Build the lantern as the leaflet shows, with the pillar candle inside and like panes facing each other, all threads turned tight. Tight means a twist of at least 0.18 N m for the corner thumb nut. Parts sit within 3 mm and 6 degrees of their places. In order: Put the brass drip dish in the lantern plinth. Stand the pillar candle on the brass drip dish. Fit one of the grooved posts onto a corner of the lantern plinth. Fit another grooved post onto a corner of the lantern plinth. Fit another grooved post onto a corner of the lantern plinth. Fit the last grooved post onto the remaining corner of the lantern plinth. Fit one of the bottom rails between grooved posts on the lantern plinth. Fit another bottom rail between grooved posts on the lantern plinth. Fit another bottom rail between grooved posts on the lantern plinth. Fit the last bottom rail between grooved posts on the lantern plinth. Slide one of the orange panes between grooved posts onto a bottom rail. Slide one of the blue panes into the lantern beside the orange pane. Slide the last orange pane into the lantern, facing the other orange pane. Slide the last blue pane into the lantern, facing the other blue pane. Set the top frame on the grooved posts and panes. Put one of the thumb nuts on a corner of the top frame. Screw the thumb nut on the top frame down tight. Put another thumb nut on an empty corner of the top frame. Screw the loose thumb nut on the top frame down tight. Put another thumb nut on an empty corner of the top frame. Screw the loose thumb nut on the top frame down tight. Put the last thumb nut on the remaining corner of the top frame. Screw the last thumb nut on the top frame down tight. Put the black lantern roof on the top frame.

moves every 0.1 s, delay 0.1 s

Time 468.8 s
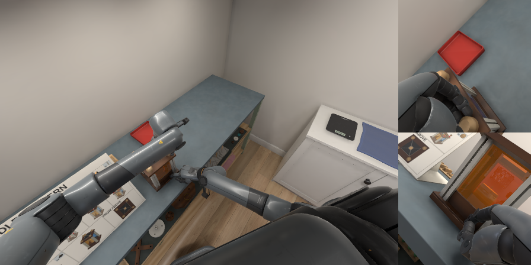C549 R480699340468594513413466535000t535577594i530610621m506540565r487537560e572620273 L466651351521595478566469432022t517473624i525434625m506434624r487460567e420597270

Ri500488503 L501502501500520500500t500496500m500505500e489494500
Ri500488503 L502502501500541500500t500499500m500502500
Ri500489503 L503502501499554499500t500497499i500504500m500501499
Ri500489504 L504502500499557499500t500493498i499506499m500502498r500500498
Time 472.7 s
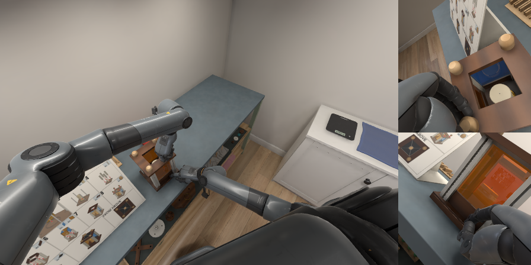C549 R479699340468594513413466535000t535577594i530610621m506540565r487537560e572620273 L465651351513595527542470586021t517472624i525434625m506435624r487458556e428572288

Ri500488503 L502500500501451500500t500505500i500495500m500495500r500500503
Ri500488503 L502500500500444500500t500504500r500501505e496505497
Ri500489503 L502500501500443500500r500501505
Ri500489503 L502500501500443500500r500501506
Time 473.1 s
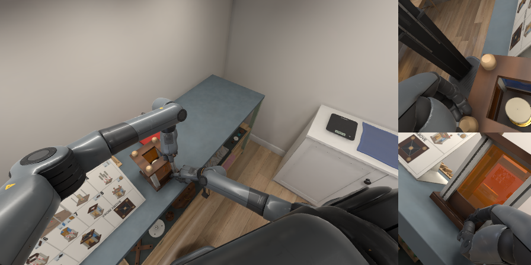C549 R479699340468594513413466535000t535577594i529610621m506540565r487537560e572620272 L465651350487595529464469588031t517477624i526429625m506430624r487459561e426575286

Ri500489503 L502501502500443500500r500500505
Ri500489504 L501501503500443500500r500500504e480506489
Ri500489504 L501500503500443499500
Ri500489504 L501500503501444499500r500500501
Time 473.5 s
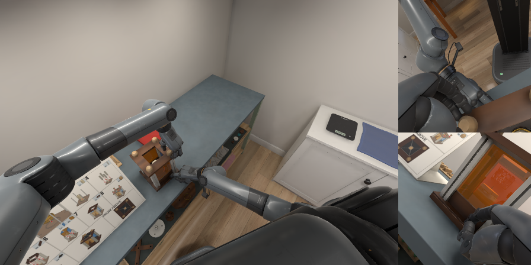C549 R480699340468594513413466535000t535577594i530610620m506540565r487537560e572620272 L466651350471595512413468538031t517477624i526429625m506429624r487460566e421578283

Ri500488504 L500501503501443500500r500500501
Ri500488503 L500501503500443500500
Ri500488503 L500500504500443500500e485507487
Ri500489503 L499500504501443500500
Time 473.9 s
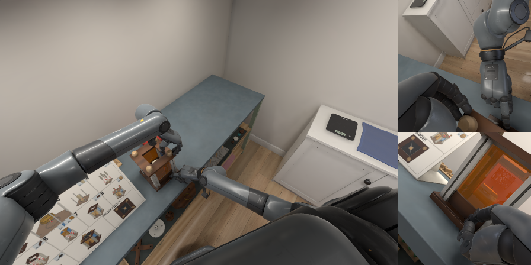C549 R480699340468594513413466535000t535577594i529610621m506540565r487537560e572620272 L466651350473595482420468449031t517477624i526429625m506429624r487460567e411583276

Ri500489503 L498501504501443500500
Ri500489504 L499501503500443500500
Ri500489504 L498501502500443500500
Ri500489504 L497501502501443501500
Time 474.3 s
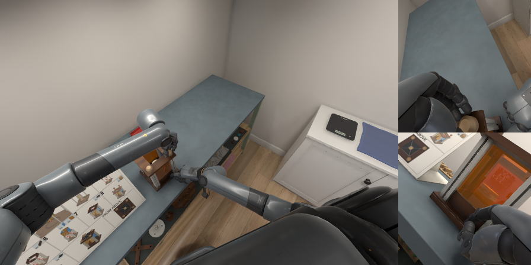C549 R480699340468594513413466535000t535577594i530610620m506540565r487537560e572620272 L466651351493595469477468408031t517477624i526429625m506429624r487460567e410587272

Ri500489504 L498501502500443501500
Ri500489503 L498501501500443500500e520513501
Ri500489503 L497501500500450501500
Ri500489503 L498501500500472501500
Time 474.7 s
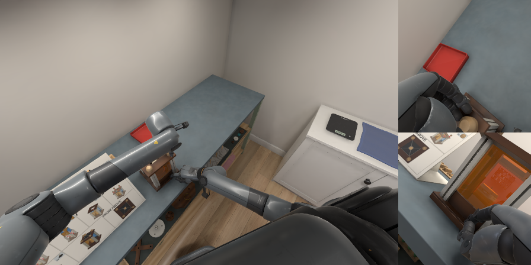C549 R480699340468594513413466535000t535577594i530610621m506540565r487537560e572620272 L466651351519595475555469423031t517477624i526429625m506429624r487460567e416594271

Ri500489503 L499501501
Ri500489504
Ri500489504 L500501501499500501500
Ri500489504
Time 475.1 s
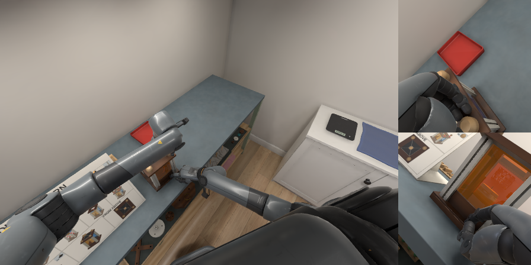C549 R480699340468594513413466535000t535577594i530610621m506540565r487537560e572620273 L466651351521595478566469432031t517477624i526429625m506429624r487460567e419596271

Ri500488503 L500501501
Ri500489503 L499501501500501500500t500496500i500505500m500503500
Ri500488503 L499501501t500495500i499506500m500509500
Ri500489503 L500501501500502500500t500495500i499506500m500510500
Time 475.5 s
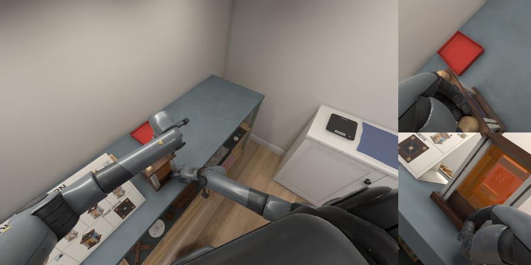C549 R480699340468594513413466535000t535577594i530610620m506540565r487537560e572620272 L466651351521595478566469432025t517474624i525432625m506432624r487460567e419596271

Ri500489503 L501501501500505500500t500495500i499506500m500505500
Ri500489503 L501501501500513499500t500496500i500505500m500499500
Ri500489504 L502502501499532499500t500500499i500502499m500502499
R503508500i500488504 L503502501499550500500t500496499i500504499m500504499r500500499e481486501
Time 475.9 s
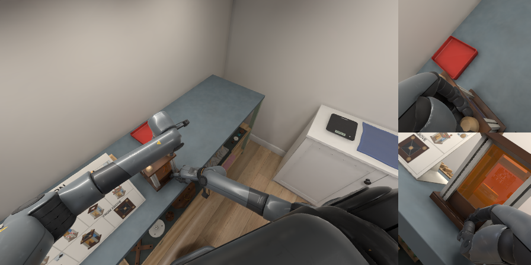C549 R480699340468594513413466535000t535577594i530610620m506540565r487537560e572620272 L466651351515595473546469417019t517471624i525436625m506435625r487460567e416594270

Ri500488504 L503502500500556500500t500493498i500505498m500507498r500500497
Ri500489504 L503502499500557500500t501490498i499506498
Ri500489504 L503502498500558500500r500500497
Ri500489504 L502502498499558499500r500500497
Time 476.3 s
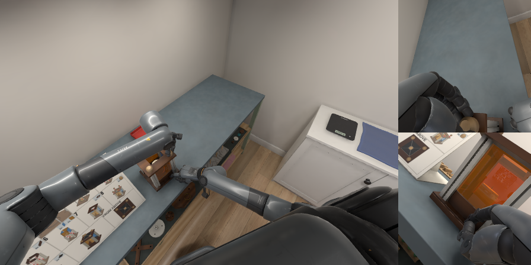C549 R480699340468594513413466535000t535577594i530610621m506540565r487537560e572620272 L467651351491595470477469408018t517471623i525436625m506437625r487460564e411589271

Ri500488503 L501502498499557499500r500500497
Ri500489503 L500502497499557499500r500500497
Ri500489503 L499502497499557500500r500500497
Ri500489503 L499503497499557500500
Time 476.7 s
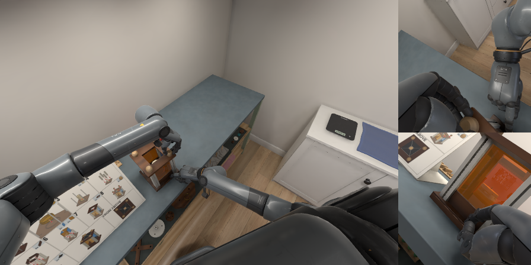C549 R480699340468594513413466535000t535577594i530610620m506540565r487537560e572620272 L467651350472595487415469458018t517471623i525436625m506436625r487460560e411583275

Ri500488504 L498503497499557500500r500499497
Ri500488504 L497502498499557500500
Ri500488504 L496502498499557500500
Ri500488504 L496503499499557500500r500499499
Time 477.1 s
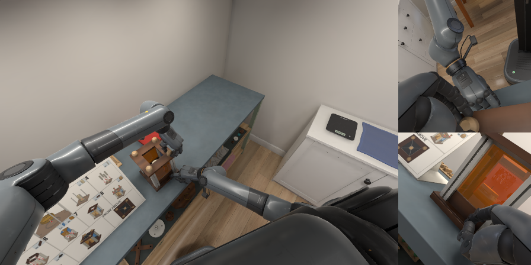C549 R479699340468594513413466535000t535577594i530610620m506540565r487537560e572620273 L466651350472595513413469538018t517471624i525436625m506437625r487459557e418579282

Ri500488504 L495503500499557501500e521490512
Ri500488504 L495502501499557501500e519490510
Ri500488504 L495502502499557501500e515492508
Ri500488504 L496502503499557501500e511493506
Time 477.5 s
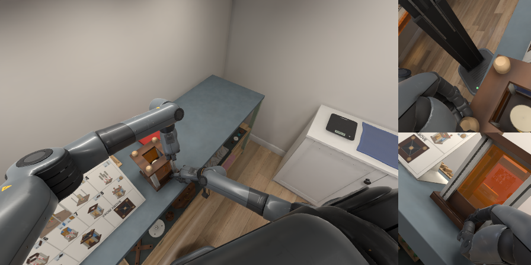C549 R479699340468594513413466535000t535577594i530611621m506540565r487537560e572620273 L465651350492595530474469591018t518471624i525436625m506437625r486458557e426575286

Ri500488503 L496502504500557501500e505493504
Ri500488503 L497502504500550500500t499491497r500499500
Ri500488503 L498502504500528500500
Ri500488503 L498502504500509501500
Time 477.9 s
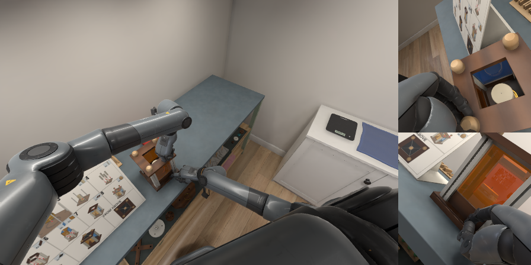C549 R480699340468594513413466535000t535577594i530610620m506540565r487537560e572620273 L465651351516595527546469583017t518470623i525435625m506438625r486457557e427572288

R503509501i500488504
Ri500488504
Ri500488504 L500501502500500500500
Ri500487504
